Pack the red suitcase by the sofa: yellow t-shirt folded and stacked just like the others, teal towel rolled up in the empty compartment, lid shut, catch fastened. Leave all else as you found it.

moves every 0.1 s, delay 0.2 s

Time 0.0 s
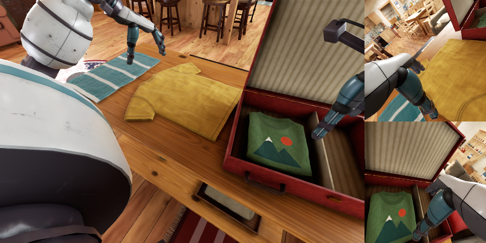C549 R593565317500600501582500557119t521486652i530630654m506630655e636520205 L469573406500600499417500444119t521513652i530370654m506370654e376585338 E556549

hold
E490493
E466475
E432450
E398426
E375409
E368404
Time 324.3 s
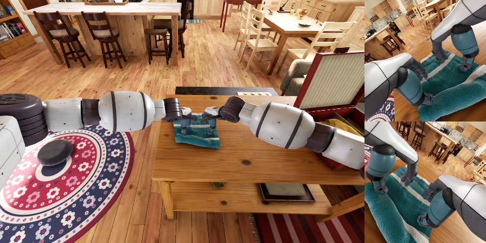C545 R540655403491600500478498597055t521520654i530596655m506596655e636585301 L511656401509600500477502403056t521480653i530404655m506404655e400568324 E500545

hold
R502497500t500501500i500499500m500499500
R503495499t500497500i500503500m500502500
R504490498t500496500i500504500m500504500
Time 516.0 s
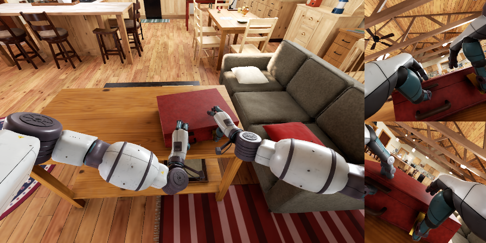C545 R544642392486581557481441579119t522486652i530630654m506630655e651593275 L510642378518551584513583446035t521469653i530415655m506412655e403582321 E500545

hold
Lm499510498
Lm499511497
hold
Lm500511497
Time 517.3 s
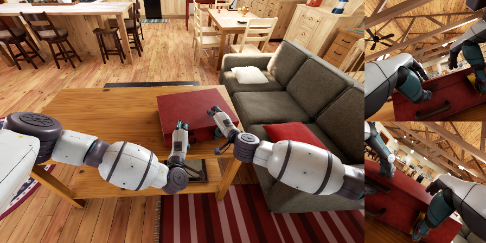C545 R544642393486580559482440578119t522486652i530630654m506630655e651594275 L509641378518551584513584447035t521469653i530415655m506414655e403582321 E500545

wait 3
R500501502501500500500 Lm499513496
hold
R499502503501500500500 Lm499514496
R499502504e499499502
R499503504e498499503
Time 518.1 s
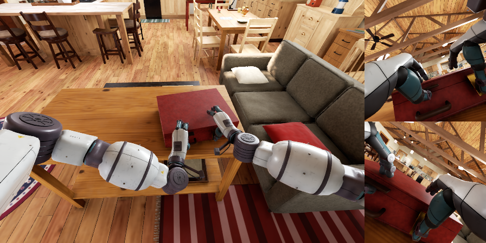C545 R544642393486579559482439577119t522486652i530630654m506630655e650595275 L510641378518551584513584447035t521469653i530415655m506414655e403582321 E500545

R499502504 Lm501514495
R498503504
R499502505
R499502505
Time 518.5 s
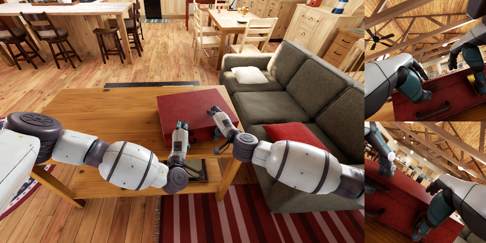C545 R544643395486579560482439577119t522486652i530630654m506630655e649595276 L510641378518551584513584447035t521469653i530415655m505414655e403582321 E500545

Lm500514495
R499502503
R500501503t500502501
hold
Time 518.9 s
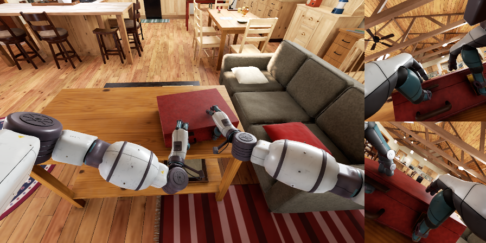C545 R544644396486579560482439577119t522485651i530630654m506630655e649596277 L509641378518551584513584447034t521469653i530415655m506414655e403582321 E500545

R500501502
Rt499504501
hold
hold
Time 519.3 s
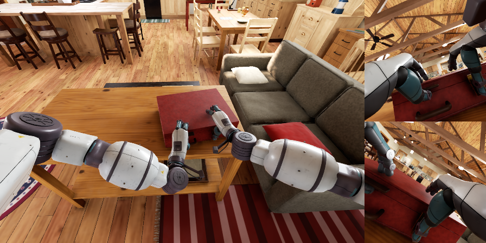C545 R543644396486579559482439577119t522484651i530630654m506630655e649596277 L509641379518551584513584447034t521469653i530415655m506414655e403582321 E500545

Rt499504502 L500507500
R500502503 Lm500514494
Rt500505502
R500501504 L500508500
R500501504t500506502
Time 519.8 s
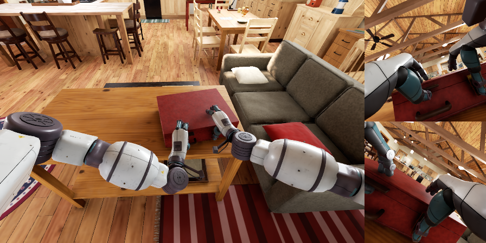C545 R543644397486579559482439577119t521484651i530630654m506630655e649596278 L510642379518551584513584447035t521469653i530415655m506414655e403582322 E500545

R499501505 Lm500515495
Rt499507502 L499508500
R500502505t499508503 Lm500516495
Rt500510503
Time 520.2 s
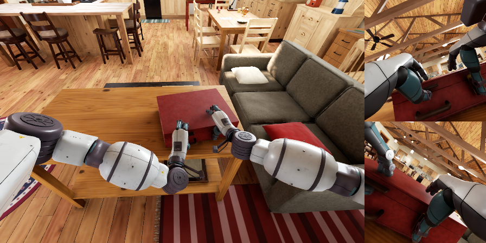C545 R543644397486579559482439577119t521483651i530630654m506630655e648596278 L510642379518551584513584447035t521469653i530415655m506413654e403582322 E500545

R500501505 Lm500517495
Rt500511503
Rt500511503
Rt499512504 Lm501518494
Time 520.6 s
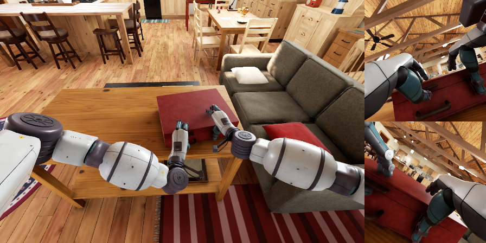C545 R543644397486580559482440578119t522483650i530630654m506630655e648596279 L510642379518550584512584447035t521469653i530415655m505413655e403582322 E500545

Rt498513504
Rt499513504
R500502501t499513503 L500505501t500496500i500504500m500505498
R502502496 L500501500t500495500i500505500m500502499
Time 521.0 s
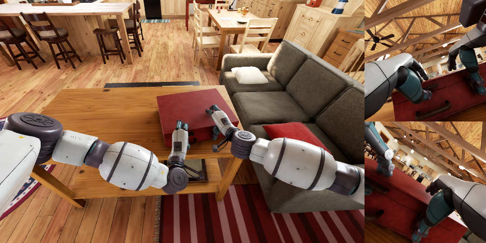C545 R543644397486580559482440578119t521483651i530630654m506630655e648595279 L509642379518550585513584447035t521469653i530415655m506413655e403582322 E500545

R502501494t500513503 L501497495t500495500i500505500m500501500
R502500495503500501500 L503495486t500501500i500505500m500501500e493509493
R501499496 L505490480497501500500i500506500e491510491
R501500497503499500500t500506502 L506484481494501501500t501500500i500506500e490500495
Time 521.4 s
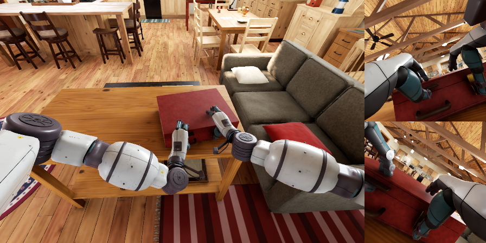C545 R544644395486579559482439577119t521490652i530630654m506630655e649596275 L510641377518552584513583446030t521467654i530420655m506413655e401583320 E500545

R500498498503499500500t500504501 L506474489491502501500i500506500e490484501
R500501499503500501500t500502501 L505469494489502501500i500506500e488475503
Rt500501500 L503467498488502502500i500506500e487471504
R500500500502500501500t500499500 L504467500487502502500i500506500e487469505
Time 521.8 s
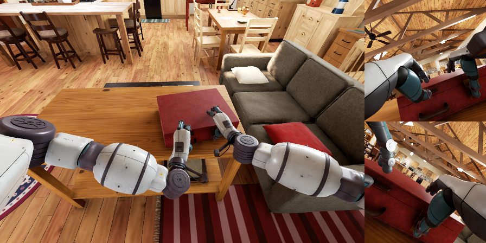C545 R544643394485577562482436575117t521493653i530630654m506630655e650597274 L512634370519559578511578438027t521467654i530427655m506414655e397579319 E500545

R500501499502500500500t501498500 L504474504486503502500i500506500e491472504
R501501498503500500500t501498500 L505482508486503503500t501485497i499508497m500505499e494474505
R500500498504500501500t501497499 L506489515486502504500t500496500i500503500m500502500e499475506
R501500498504500501500t500497499 L507493522486502504500t500495500m500504500e502476507
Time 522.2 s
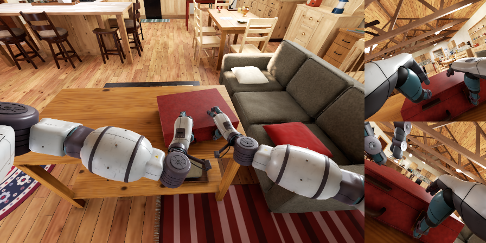C545 R544643393485575564482434573119t521491653i530630654m506630655e650598272 L514623370519573566507566425023t522467654i530434655m506414655e394568321 E500545

R500499499504500501500t500497499 L508492529487502503500t499499501i500498501m499504500e504474508
R501501498504500501500 L508494533487503503500t500496500m499505500e506476508
R500500498504500501500 L508494537488503503500t500495500m500505500e508477508
R501499498504500501500 L508495537488502503500t500495500m500505500e511478509
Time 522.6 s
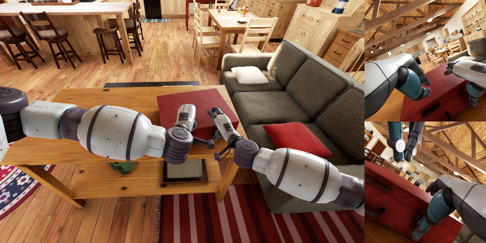C545 R544643393484572567483431570119t522487652i530630654m506630655e650600271 L516620377517583552502553415013t522460653i530436655m506418654e395561323 E500545

R500500498503500501500 L508496537489502503500t500495500m500505500e513480509
R501500498503500501500 L508497537489502503500t500495500m500505500e515482509
R501498498503500501500 L509497537489502504500t500495500m500505500e518483510
R500500497503500501500e501502497 L509498537488502504500t500495500m500505500e521484511
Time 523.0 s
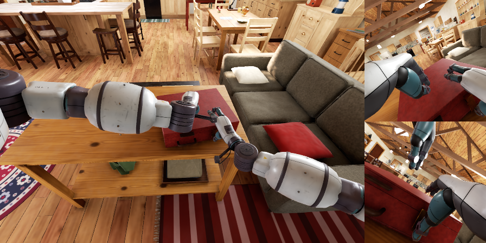C545 R544642392483568571484427566119t522486652i530630654m506630655e649602268 L519619393514592536496536407003t522454653i529436655m506425654e400550328 E500545

R500499497505500501500 L511499536488502503500m500505500e523485511
R501499497507500501500 L512500536489502503500m500505500e527486511
R502500496508500502500 L513504534490502504500m500505500e532491512
R502499496508500502500 L515507533492502504500t500495498i500504498m500500499e534496512
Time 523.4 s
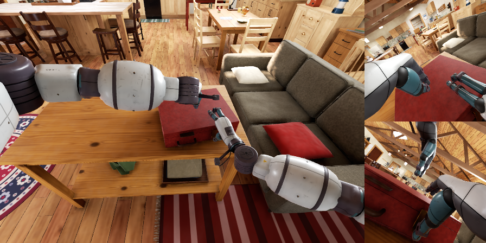C545 R545641391482563575485423562119t522486652i530630654m506630655e649604266 L523619407510598519493520402000t522450654i529434655m506431655e410544332 E500545

R501499495508500502500 L515510532492502504500i500504499e536500511
R501498495508500502500 L515513531492502504500m500498500e538503510
R501498494509500502500 L513516528491503504500i500504499
R501500493511500502500 L510523522491503505500
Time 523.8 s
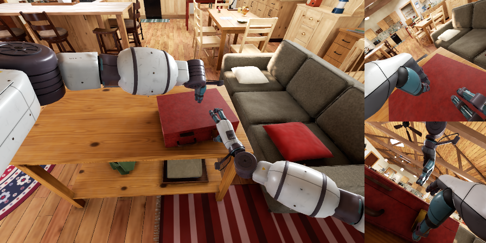C545 R545640390480554582488416553119t522486652i530630654m506630655e648607262 L529622420504600506489507401000t521449653i530434655m506433654e424543337 E500545

R501500494511500503500 L507525515493502504500m500501500
R501500496510500503500 L503525507
R501499498507500502500 L500523501
L499517499e502507499
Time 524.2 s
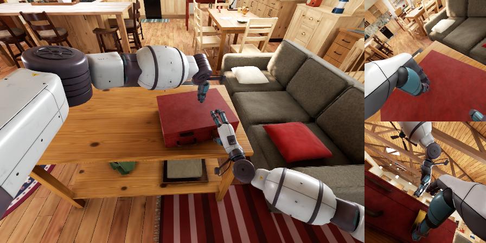C545 R545639387479542588491409541119t522486652i530630654m506630655e646612259 L532630427499600494485494401000t521449653i530435655m506433654e436548339 E500545

R499499501 L499509500e502502500
L500507499
Li500502499
hold
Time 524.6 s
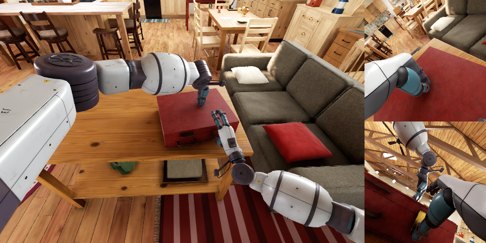C545 R546639388478537590492407536119t522486652i530630654m506630655e646613259 L533635428499600495486495401000t521450653i530435655m506433654e437550339 E500545

hold
hold
L500506499t501492497i500504498m500501499
Lt502479492i499513495m501505497
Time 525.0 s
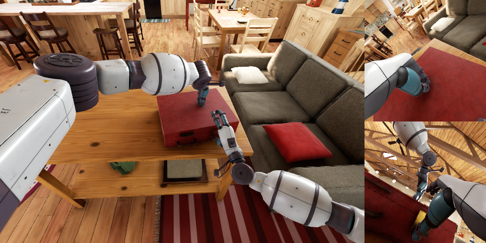C545 R546639388478537590492407536119t522486652i530630654m506630655e646613259 L532635428500600496486496401000t521449653i530435654m506433654e437550339 E500545

Lt504468485i499521490m501509495
Lt505466484i499523489m501509495
Lm500507497
L498507500
L498509500
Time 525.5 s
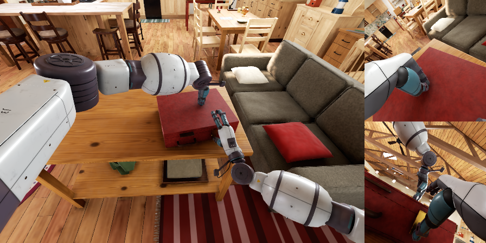C545 R546639388478537590492407536119t522486652i530630654m506630655e646613259 L533635428500600496485496401000t519446652i528436654m506437652e436550339 E500545

R499501502 L498510499t506470485i501522490m501506497
R499501503 L498512499t505477489i501517493m500503498
R499501504 L498513500t504484492i502512495m500501499
R500501505 L498514499t503491496i502506498m499498501
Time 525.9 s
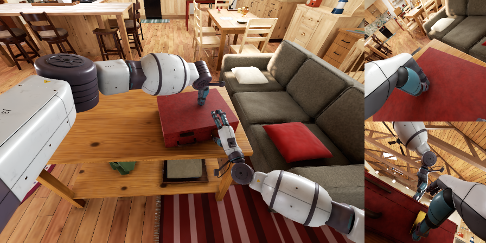C545 R545639388478537590492407536119t521486652i530630654m506630655e646613260 L533635428500600496485496401000t519446652i528436654m506437652e437550339 E500545

R500501505 Lt501499499i500501500m500496502
R500501505 L501514497t500501500i500498501m500496502
R499501506t500502501 L501515498t500501499
R499501507
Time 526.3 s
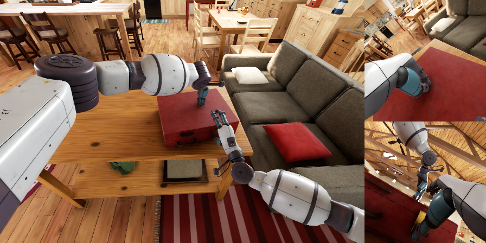C545 R545639389478538590491407537119t521485651i530630654m506630655e645613261 L532635429500600496486497401000t519449652i531437654m505433654e437551340 E500545

R499502507t501503501 Li501497501
R500502507t501504502
R500503508t501505502
R500503508 Lt501498500i500498501
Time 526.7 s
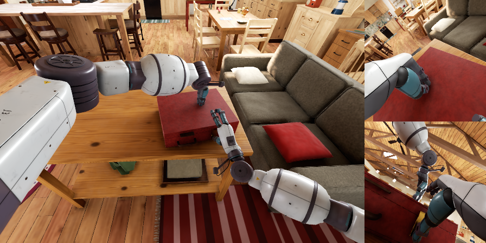C545 R545639390478539590491408538119t521483651i530630654m506630655e645613261 L532635429500600497486497401000t519450651i531437654m505433654e437551340 E500545

R499503508t501506502
R499502508t501507502
hold
hold
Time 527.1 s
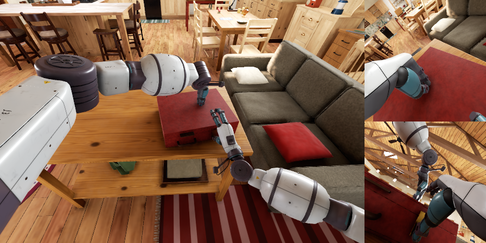C545 R545639391478539589491408538119t521484651i530630654m506630655e645613262 L532635429500600497486497401000t519450652i531437654m505433654e437551340 E500545

Rt501509503 Lt501497499
hold
Rt501510503
R500502505 Lt501500500i501496501m500498500
R501502502t501511503 L501514498t500519504i501476505m500486503
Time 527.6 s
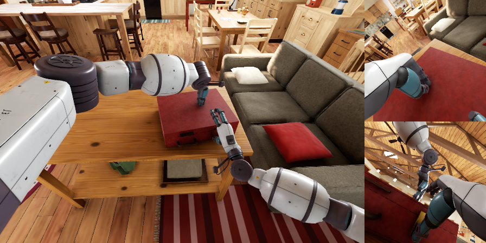C545 R545639391478540589491408538119t521483651i530630654m506630655e645613262 L532635429500600497486497401000t519450652i531437654m505433654e437551340 E500545

R502501497 L501513498t499545504i502449504m500460505
R503500490t501510503 L501509498t498558500i502440502m499444502
R504499485501500500500 L499505500t502549496i502441499m501448500
R506499483499500500500t500499500e512490490 L498498502t503528495i500454491m501460496
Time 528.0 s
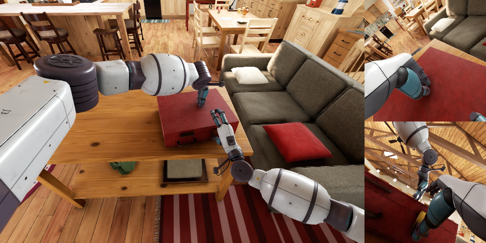C545 R546639389478538590491408537119t522490653i530630654m506630655e646613260 L533634428500600496485496401039t519477657i531423658m505414657e436550340 E500545

R507494485497500500500t499494498 L498487500500499500500t503511497i498481493m501467495
R507492486497500499500t499493498 L496479494501499500500t501503499i498495498m500481494e489484499
R507491487497500499500 L492476487503499500500i499503501m500500499e483482498
R507492488497500499500t500497499 L490478483503499500500i499504502m500508502e479484497
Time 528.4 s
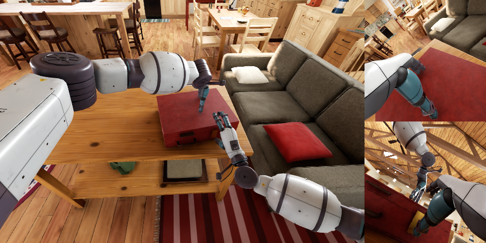C545 R547637382479540589491408539118t522492653i530630654m506630655e649609255 L532632427499600496486496401119t521515652i532367652m506366654e435548338 E500545

R508492492496500499500 L489481483503498499500m500510503e477487496
R508494494496500499500 L488484484503498499500t500499501i499501501
R509493496497500499500 L487485484503499500500
R508494494497500499500 L487486482502499500500
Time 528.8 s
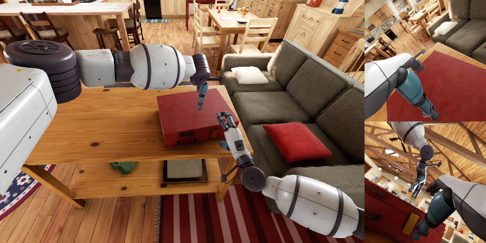C545 R551633377479545587490411544119t522486652i530630654m506630655e655603253 L528622421500600502488502401119t521515651i530369653m506368654e424541337 E500545

R508493494497500499500 L487485481502498500500
R508492494497500500500 L486486481502498500500
R508493495497500500500 L486487482502498500500e480489493
R508494496 L485488482502498500500e481489493
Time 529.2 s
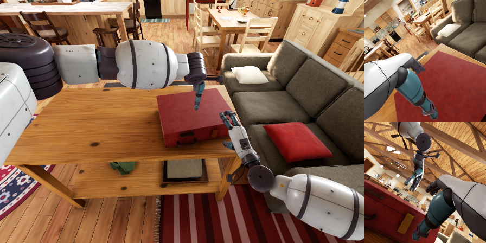C545 R554631375480549585489413547119t522486652i530630654m506630655e659598251 L523616414500600506491506401119t521514652i530372654m506369654e416537334 E500545

R507493496498500499500 L485488482503498500500e480490492
R507494496497500499500 L485490481502499500500e480493492
R507493497497500499500 L484490481502498500500e480494492
R507494497 L484491480502498500500e481494492
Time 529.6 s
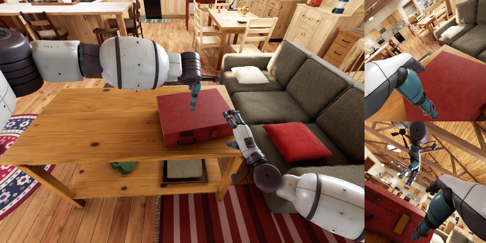C545 R557628373480552583488414550119t522486652i530630654m506630655e662593249 L517611407501599511493511401119t521514652i530372654m506369654e407534331 E500545

R507494498498500500500 L484492480502498500500
R507494498498500500500 L484491481502499500500
R507495499497500499500 L483494481502499500500
R505496499 L485496483502498500500
